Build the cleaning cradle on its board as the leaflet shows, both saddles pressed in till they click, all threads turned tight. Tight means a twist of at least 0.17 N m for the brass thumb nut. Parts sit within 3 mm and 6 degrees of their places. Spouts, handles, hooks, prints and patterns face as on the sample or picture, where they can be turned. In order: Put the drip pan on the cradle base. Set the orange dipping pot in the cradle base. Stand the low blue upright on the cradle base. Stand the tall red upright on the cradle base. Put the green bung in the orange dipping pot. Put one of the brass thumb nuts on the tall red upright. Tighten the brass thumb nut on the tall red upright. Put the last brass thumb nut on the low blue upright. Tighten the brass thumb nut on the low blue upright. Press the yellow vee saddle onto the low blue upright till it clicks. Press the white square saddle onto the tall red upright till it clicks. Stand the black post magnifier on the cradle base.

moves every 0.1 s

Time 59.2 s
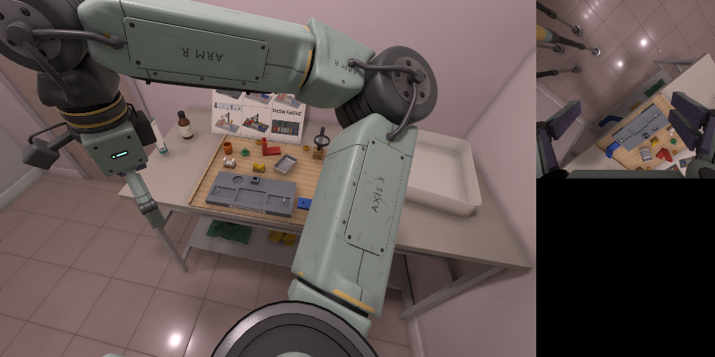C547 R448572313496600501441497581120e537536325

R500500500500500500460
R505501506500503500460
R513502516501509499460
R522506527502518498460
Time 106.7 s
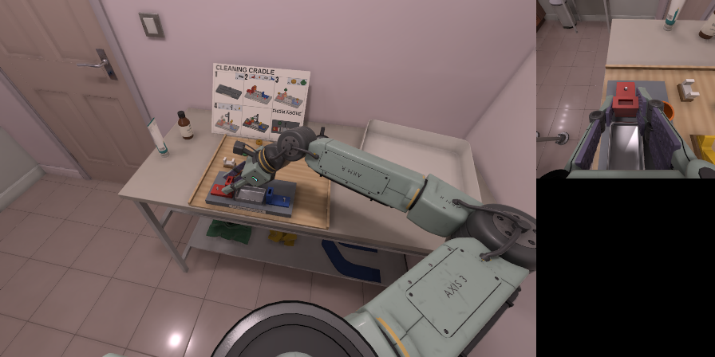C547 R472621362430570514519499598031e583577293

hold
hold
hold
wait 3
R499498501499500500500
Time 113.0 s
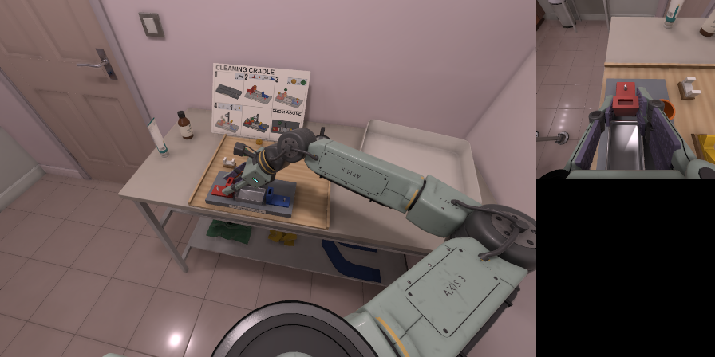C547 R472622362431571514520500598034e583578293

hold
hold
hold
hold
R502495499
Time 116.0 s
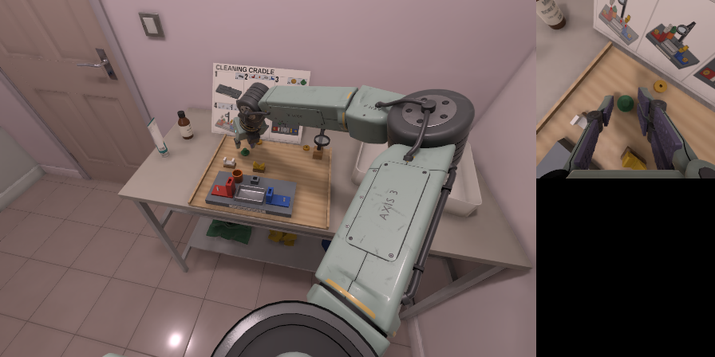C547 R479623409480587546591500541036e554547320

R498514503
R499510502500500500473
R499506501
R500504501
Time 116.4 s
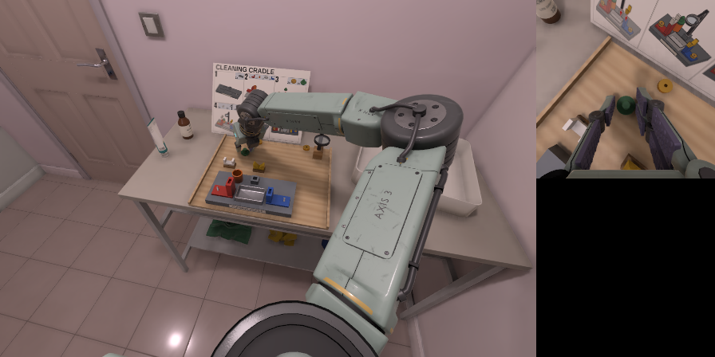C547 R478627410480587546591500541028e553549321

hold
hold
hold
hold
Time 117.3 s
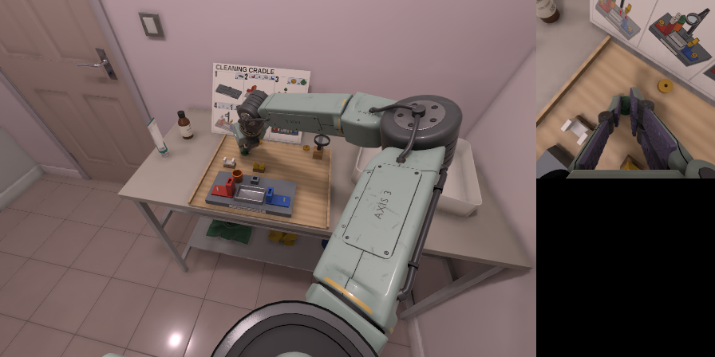C547 R478628410480587546591500541013e553550321

R500490499
R499480496
R498472485500499500500e509490490
R497470473e516492485
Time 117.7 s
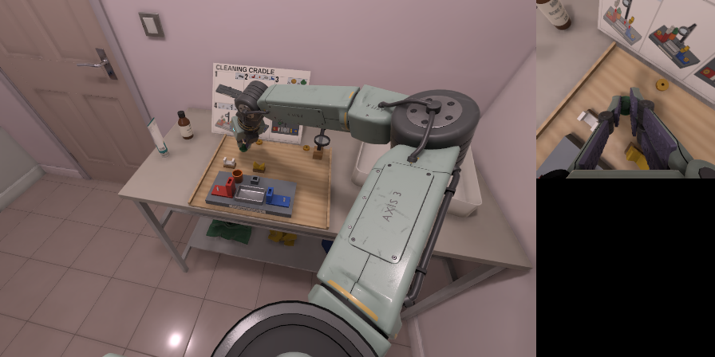C547 R478619406479586546591500541013e555547319

R498473464500498500500e521497482
R497478458e522500481
R496485455499498500500e520499481
R496491454499497500500e520506483
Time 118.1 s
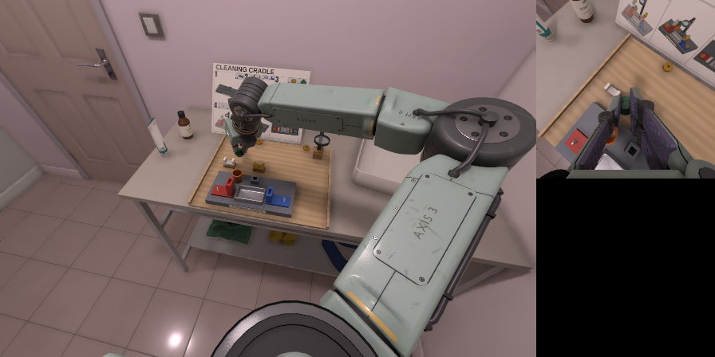C547 R477611390478586546590500543013e564545311

R496498459e517507486
R497504465499498500500e512505489
R498509478e507503494
R499511490500499500500
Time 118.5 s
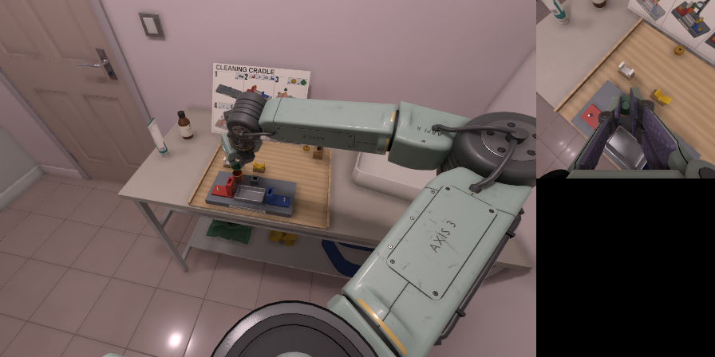C547 R476612376477587544589500546013e569547306

R499508497
hold
hold
hold
R500502500
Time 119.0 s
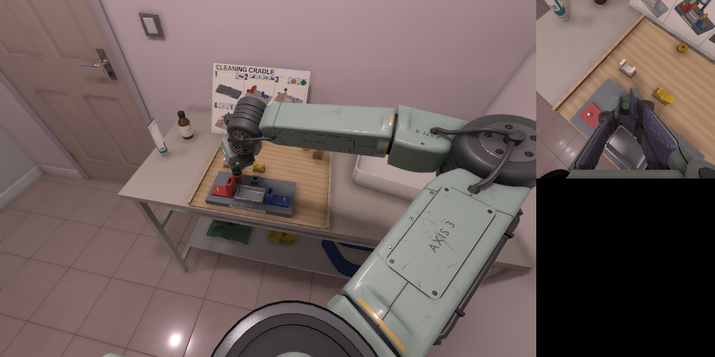C547 R476613375477587545589500546013e569548306

R499503500499500500500
R499504500
R500504500
R501505500
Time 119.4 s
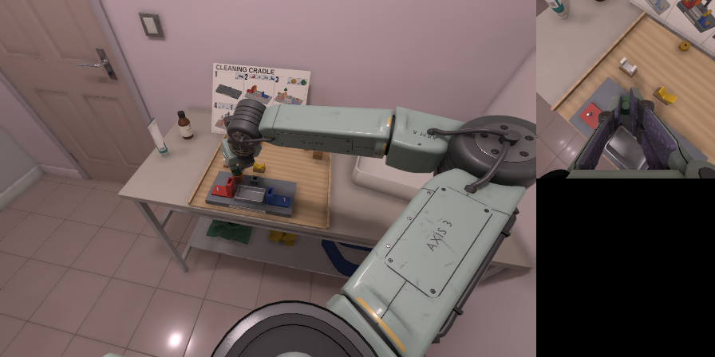C547 R475615375477587544589500547013e569549307

R500505500
R500503500
hold
hold
R500506500
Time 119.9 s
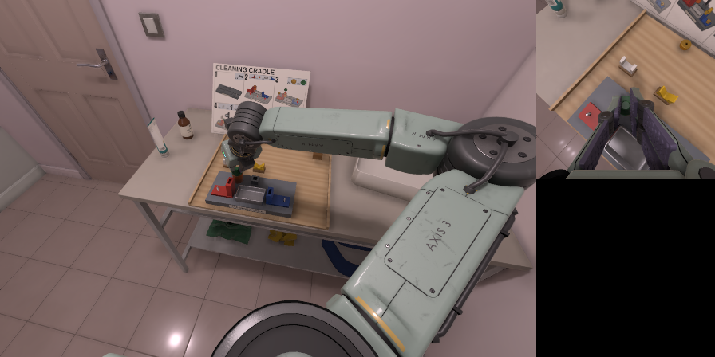C547 R475616375477587544589500546013e569550307

R500510500
R500508500
hold
hold
R500503500
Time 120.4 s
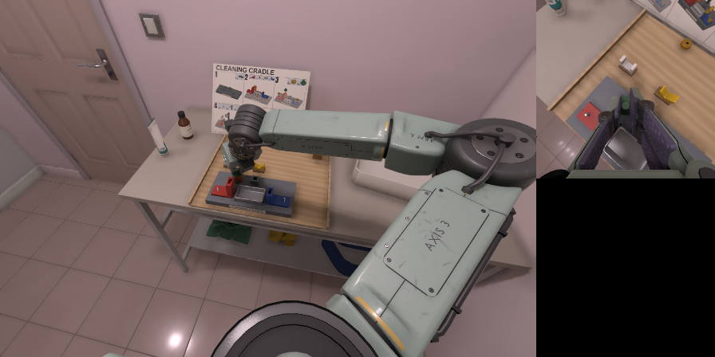C547 R475617375477587544589500546013e569550308

R500501500
R500500500
R500500500500500500513
hold
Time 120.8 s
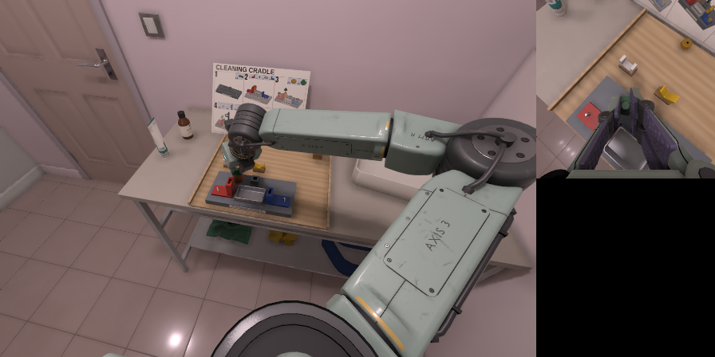C547 R475617375477587544589500546014e569550307

hold
hold
hold
hold
R500499500
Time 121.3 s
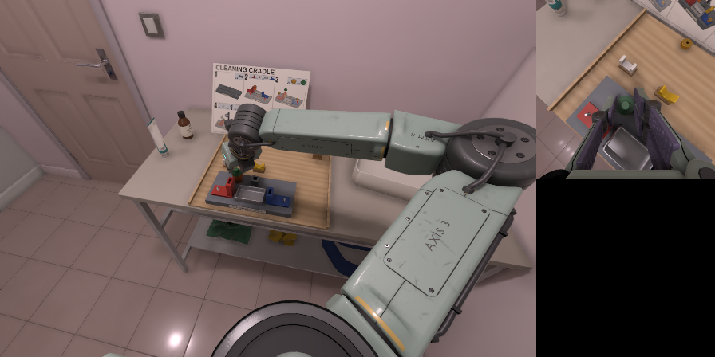C547 R475617375477587544589500546026e569550307

R500496499
R501492498
R502489497
R502487499
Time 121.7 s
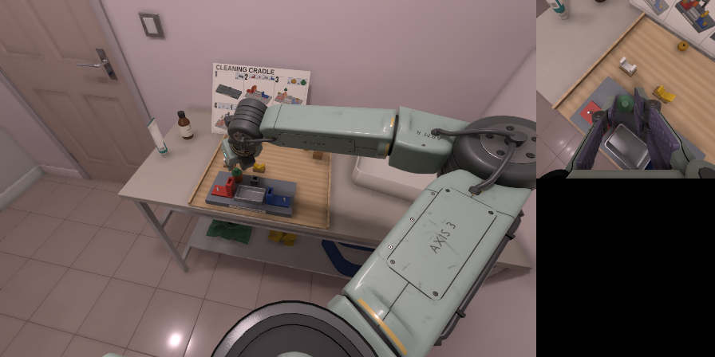C547 R476613374477587544589500547026e570548306

R505487511499496497500
R508487524499490493500
R511493536499480488500
R512500543498471483520
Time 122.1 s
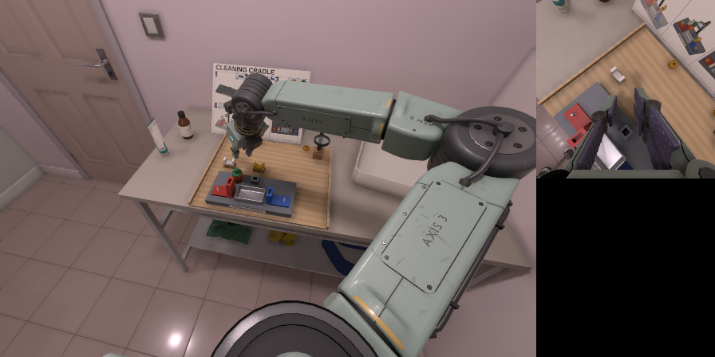C547 R480609386480590538576490564026e567547309

R512506544497465481500
R512508545496461481500
R513510544495459482500
R512512544494458483500
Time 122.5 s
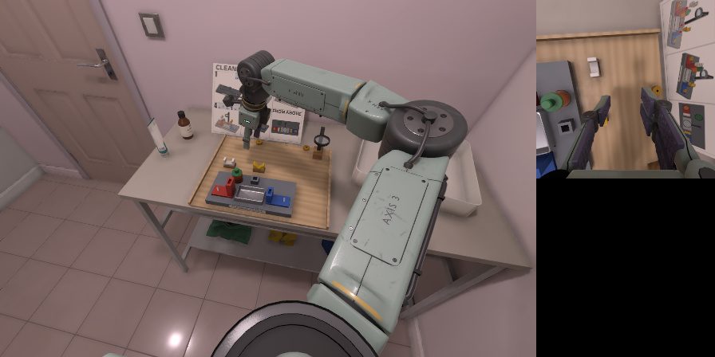C547 R485613405488597521524482595046e554552322

R512516544493458485500
R511518541493459488500
R510521535493461490500
R508521529494466492500
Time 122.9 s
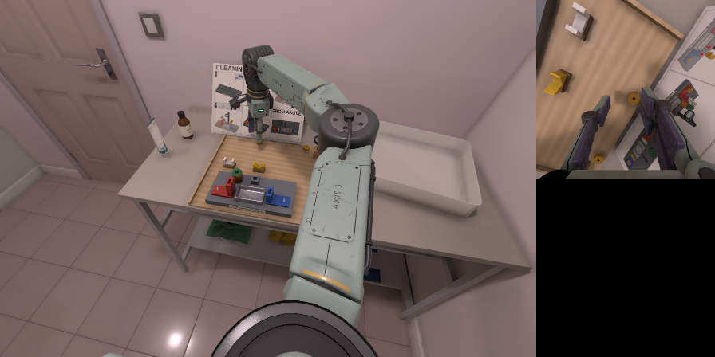C547 R489621421495600505466494594046e533560334

R506520520495473494500
R503517511497482496500
R501510504499491497500
R500504501
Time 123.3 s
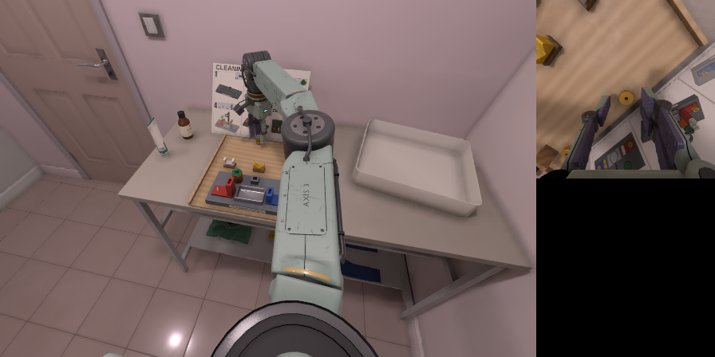C547 R490626425500600499445500584046e518566339

hold
R501500501
hold
hold
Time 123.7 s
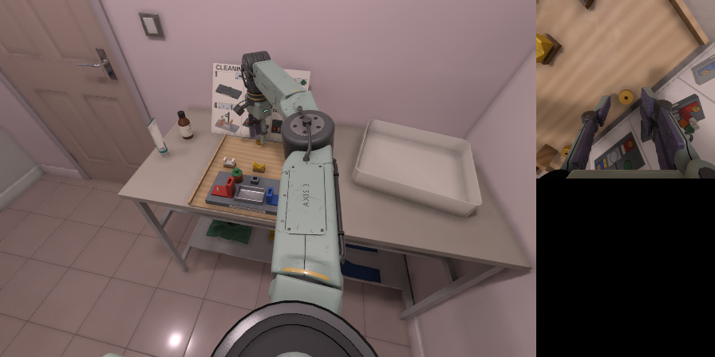C547 R491627425500600500445500584046e517566339

R500505500
R500509501
R500511501
R500509501500499500470
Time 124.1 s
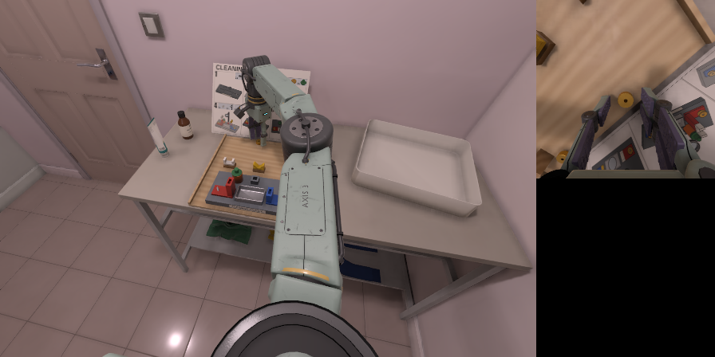C547 R491630425500600500445500584046e517568339

R500506500
R500504500
hold
hold
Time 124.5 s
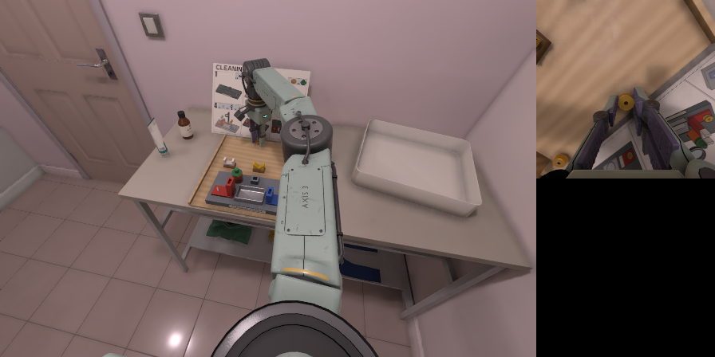C547 R491632425500600500445500583023e517569339

hold
R498489499
R495478497500497500491
R485470489501490500500
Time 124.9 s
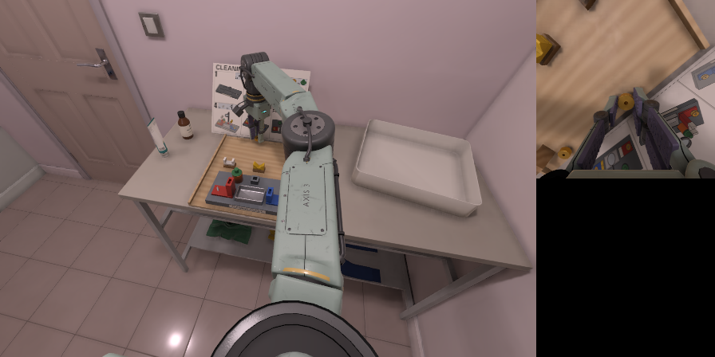C547 R489626424500600500442500581022e518566339

R475470480500482500500
R469475472500474500500
R467481467499467500500
R469486462499464500500
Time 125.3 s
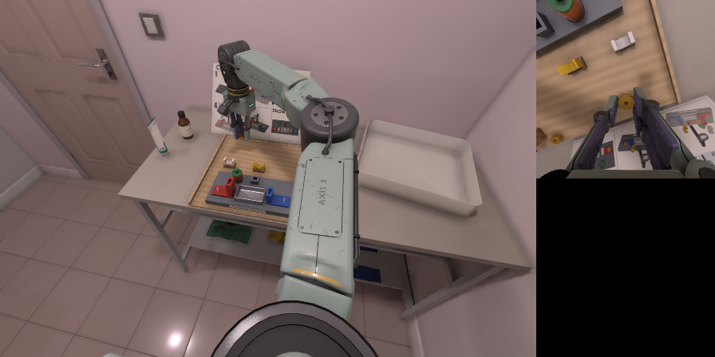C547 R476616412501600501414500551022e525559337

R471489459499464501500
R475493457499464501500
R478495455499464500500
R481498454499464500500
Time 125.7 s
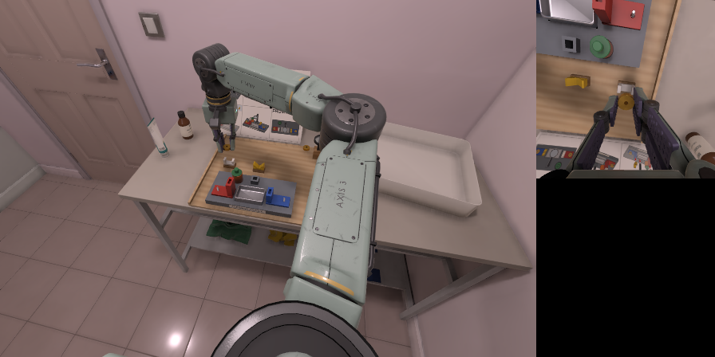C547 R465613393500600501400500500022e533555333

R484500452499464500500
R489503451499463500500
R493506452499464500500
R496511455499469500500
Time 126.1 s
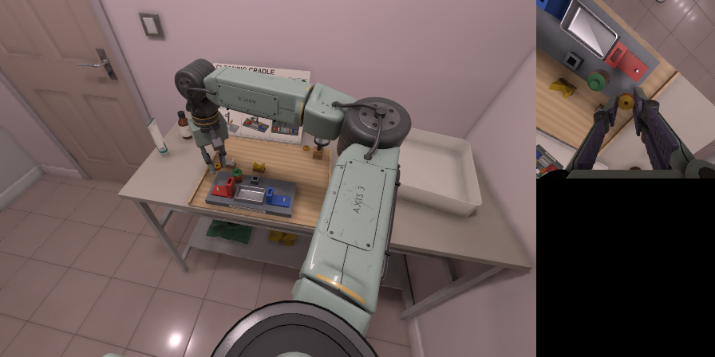C547 R461615372500600501414501450022e541555330

R499514462499476500500
R501514477498486500500
R501513489498494500500
R500509497499498500500
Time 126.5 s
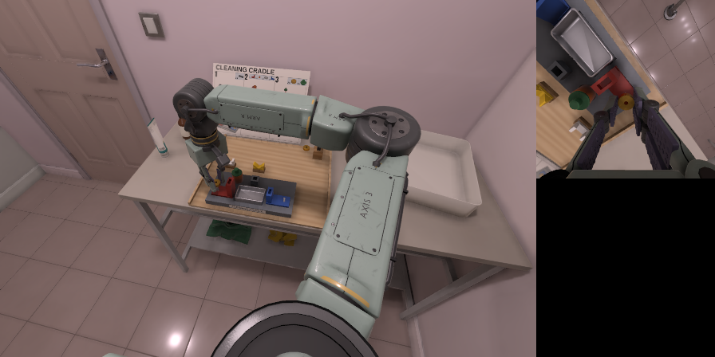C547 R462620364500600500424500435022e545558329

hold
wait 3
R500501501
R500503501
R500505501
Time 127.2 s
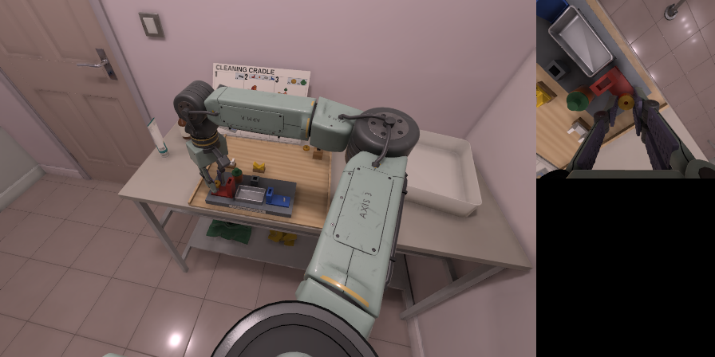C547 R462621364500600500424500435022e545559329

R500505500
R500505500
R500505500
R500505500
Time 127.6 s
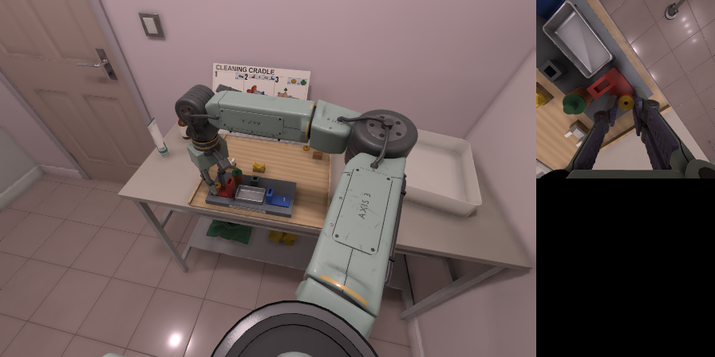C547 R462623364500600500424500435022e545560329

R500504500
hold
hold
hold
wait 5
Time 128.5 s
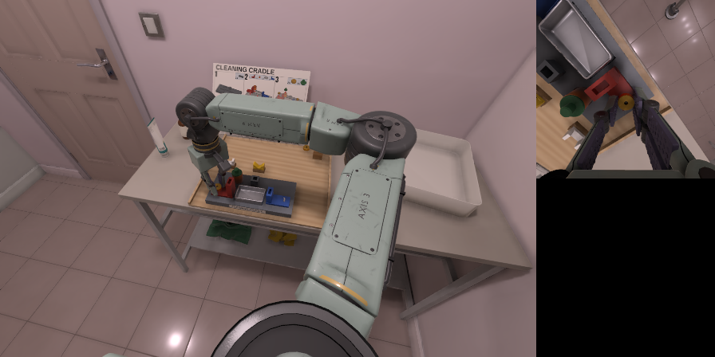C547 R462625364500600500424500435022e545561329

R500500500500523501507
R500500499500546501500
R500500499500556500500
R500500499500556500500
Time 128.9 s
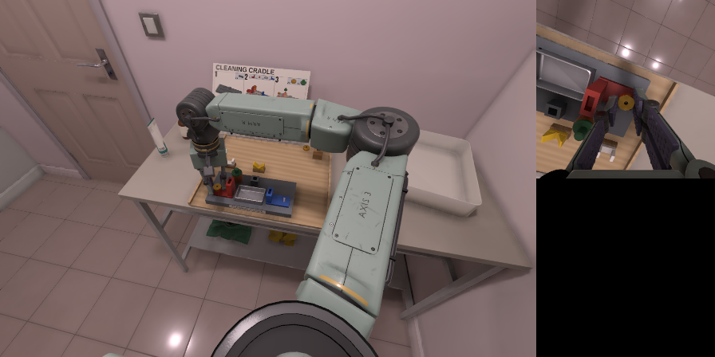C547 R462625364500600500400500493023e545559329

R499500499500556501500
R499500499500557501500
R499500500500556501500
R499500500500554501500
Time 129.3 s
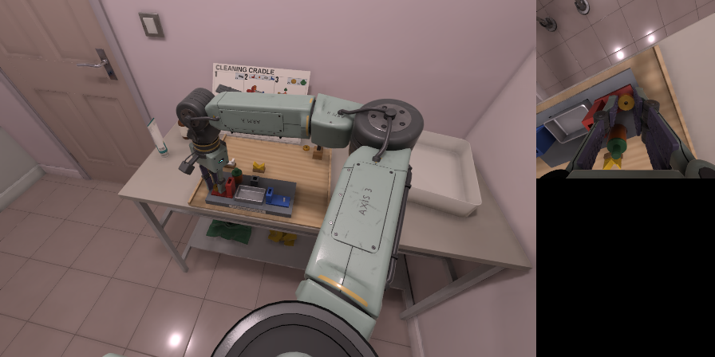C547 R462625364500600500427500569023e545555328

R499500500500541501500
R498500500500527501500
R498500500500520501500
R498500500500519501500
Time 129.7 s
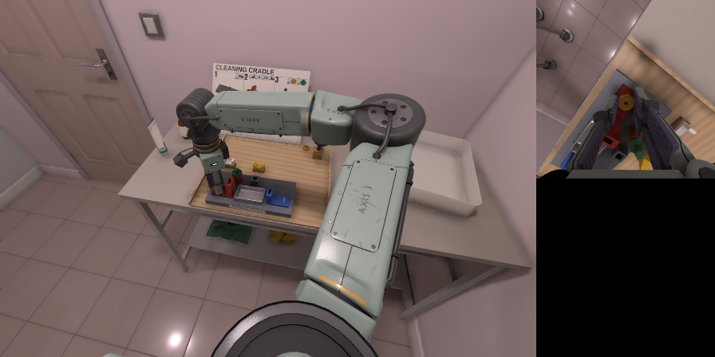C547 R462625364500600500461500592023e544553328

R498500500500519501500
R498500500500521501500
R498500500500533501500
R498500501500548500500
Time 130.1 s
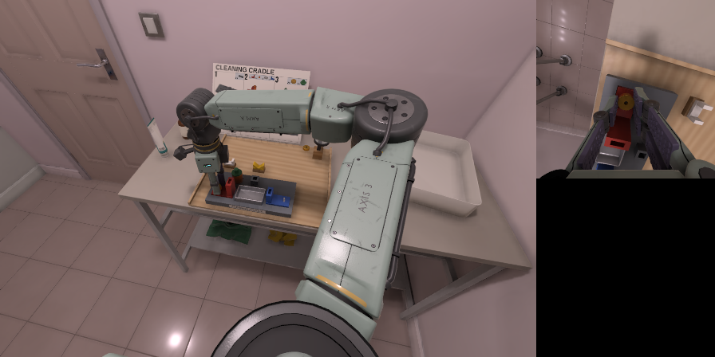C547 R462625364500600500503500600023e544551328

R498500501500555500500
R498500501500556501500
R498500501500556501500
R498500501500556501500e499499500
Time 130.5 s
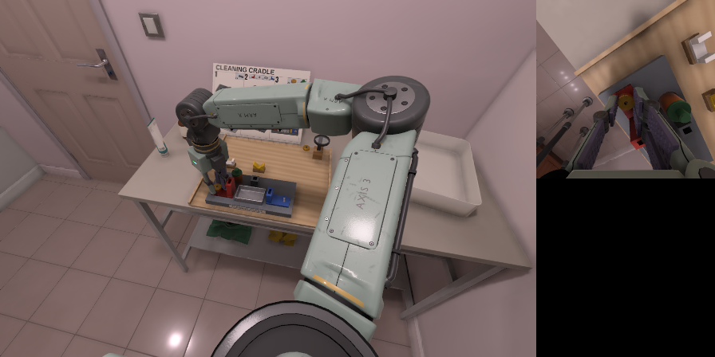C547 R462625364500600500569500572023e542546327

R498500502500556500500e500503501
R499500502500557501500
R499500502501556501500e500503501
R499500502501556500500e501504501
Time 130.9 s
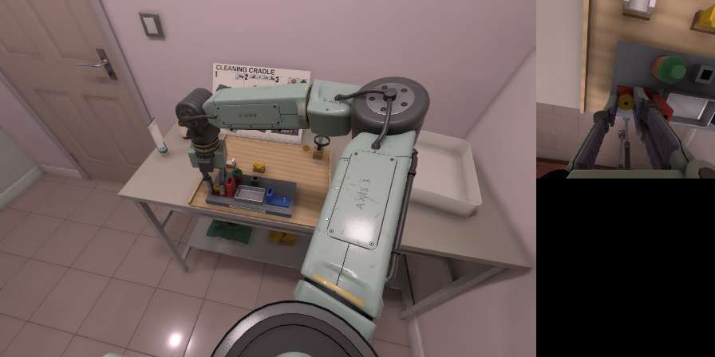C547 R461625364500600500599500488023e542546327

R499500502500556500500
R500500502500557500500e499498500
R500500502500556500500e502504501
R500500501500553500500
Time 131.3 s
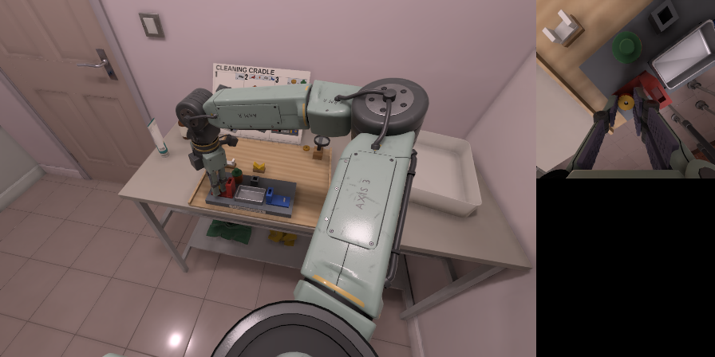C547 R461625364500600500558500419023e542546327

R500500501500536500500
R500500501500520500500
R500500501500511500500
R500500501500509500500
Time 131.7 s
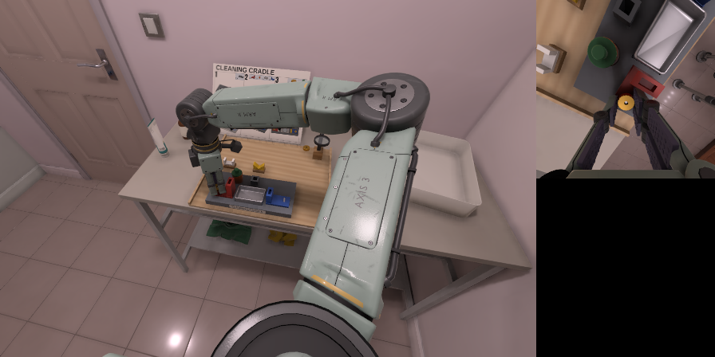C547 R461625364500600500531500405023e542544327

R500500501500508500500
R500500501500504500510
R500500501501482500505
R500500500501457500500
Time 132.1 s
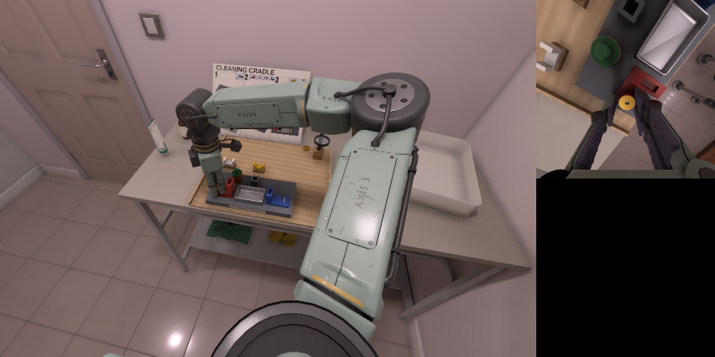C547 R461625364500600501543501410028e542544326

R500500499500445499500
R500500500500443499500
R500500500500444500500e504516503
R500500500500444500500
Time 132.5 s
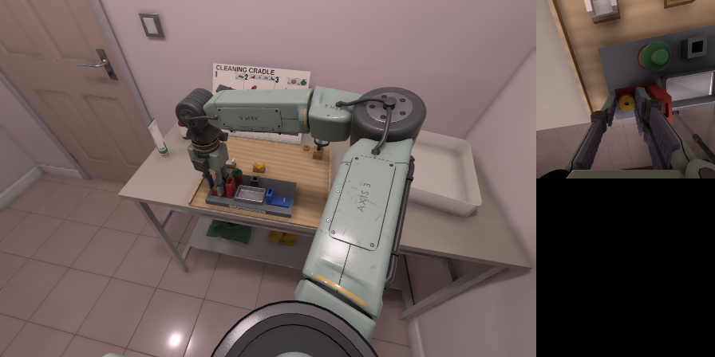C547 R461625364500600500596500471028e543550328

R500500500500444500500
R500500500500444500500
R500500499500443500500
R501500500500443500500
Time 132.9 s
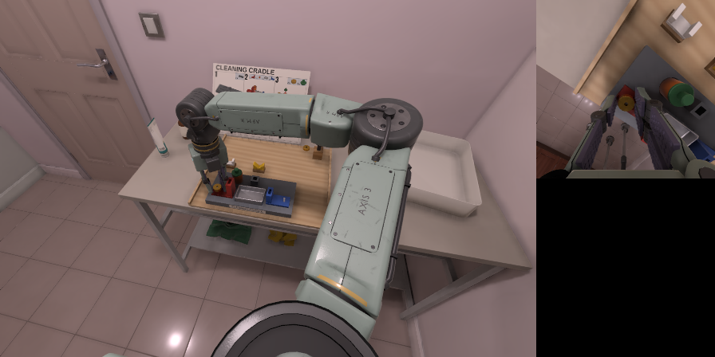C547 R461625364500600500585500552028e544555328

R500500500500444500500
R500500500501444500500
R500500499501443500500
R500500499500444500500
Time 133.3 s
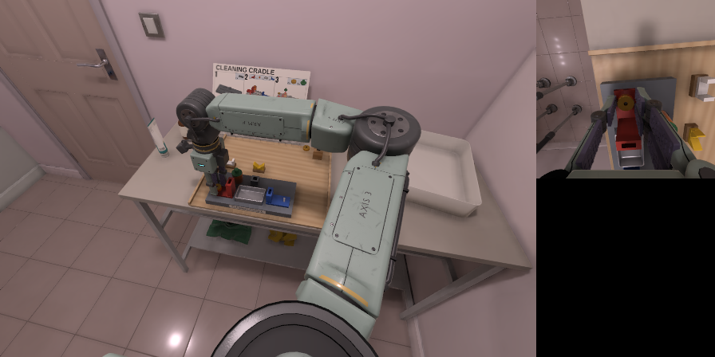C547 R461625364499600500518500598028e545558329

R500500500500445499500
R500500501500444499500
R500500500500444500500
R500500500500443500500
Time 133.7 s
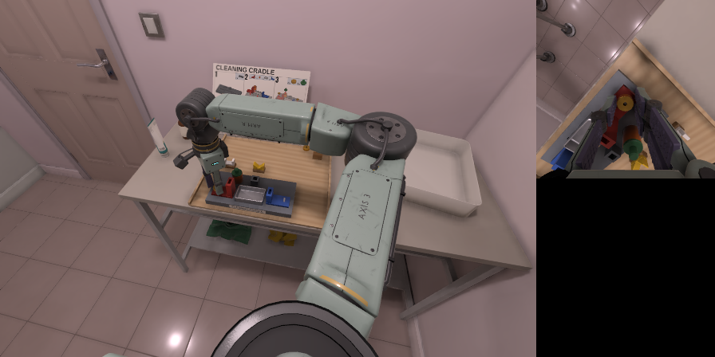C547 R461625364500600500441500581028e545561329

R501500500500443500500
R500500500500443500500
R500500500500443500500
R500500500501444500500
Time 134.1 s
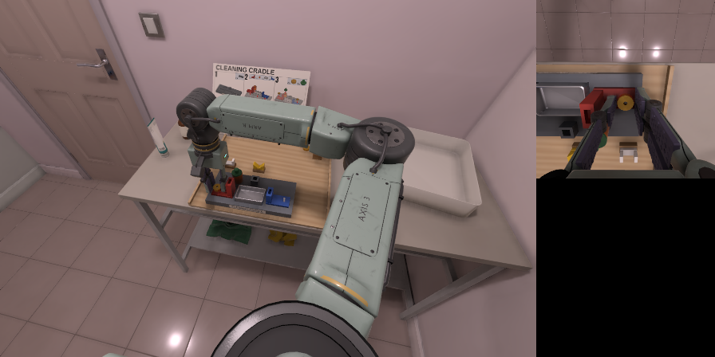C547 R462625364500600500402500520028e545564329

R500500501501443500500
R500500501500446500500e500509501
R500500500500454499500
R500500500500465500500
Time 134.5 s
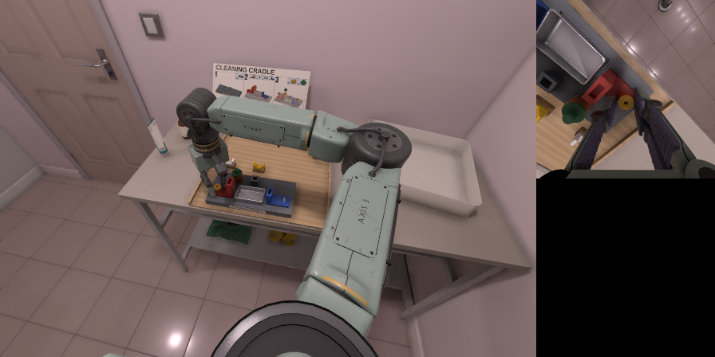C547 R462625364500600500420500441028e545567330

R500500500500481500500
R500500500500493500500
hold
R500500500
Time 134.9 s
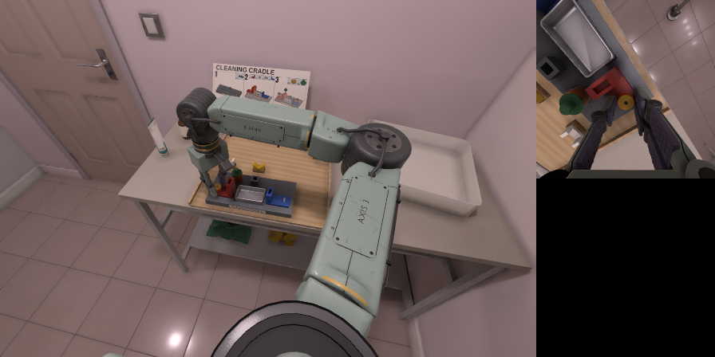C547 R461625364499600500427500432028e545567330

R500500500500504500493
R500500500500524500500
R500500500500544500500
R500500500500554500500
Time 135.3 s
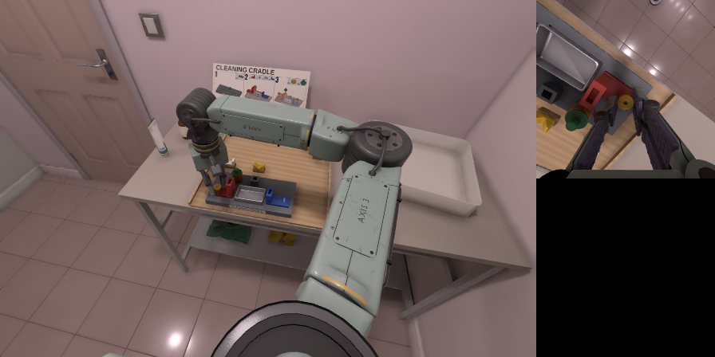C547 R461625364500600500405500469023e545566330

R500500500500556500500
R500500500500556500497
R500500499500556500500
R500500499500556500500
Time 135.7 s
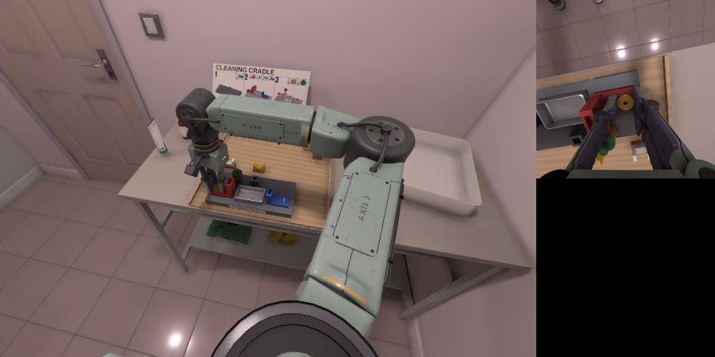C547 R462625364500600501413500550023e545563329

R499500499500557501500
R499500499500556501500
R499500500500557501500e499497500
R499500500500557501500
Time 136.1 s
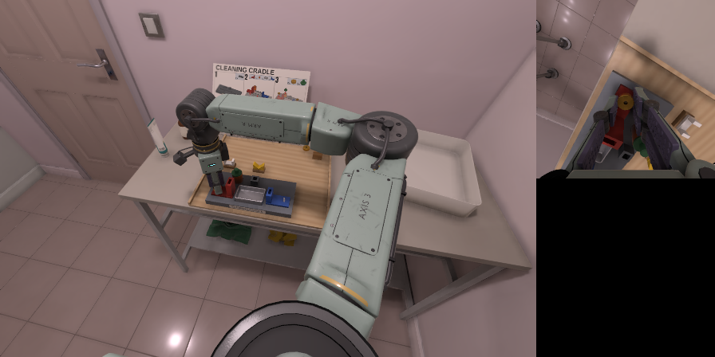C547 R462625364500600501478499598023e545561329

R498500500500556501500
R498500500500557501500
R498500500500557501500
R498500501500556501500
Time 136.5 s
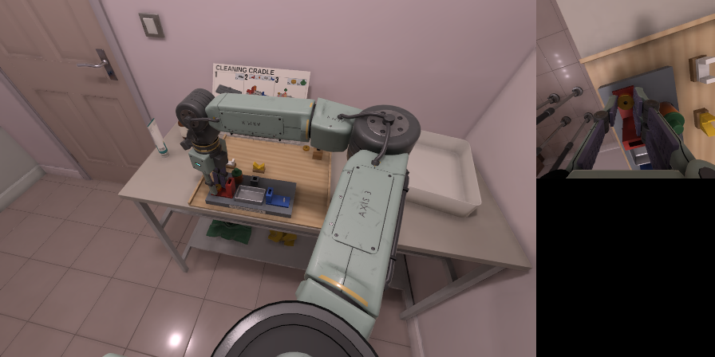C547 R462625364500600500558500582022e545558329

R498500501500557501500
R498500501500556501500
R498500501500555501500
R498500501500542501500
